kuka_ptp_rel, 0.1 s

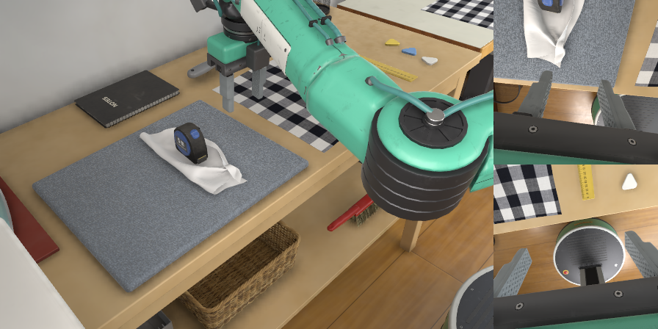R joints 105 16 -90 88 -75 94 -107, 578 6 278, 0 0 -100, 0 -100 0, 110. L joints 73 66 -62 88 81 -98 15, 613 509 175, 8 0 -100, -7 -100 0, 54. Torso joints 591. Camera 102 962 590, 58 -51 -64, -69 -73 -4

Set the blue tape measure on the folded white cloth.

END
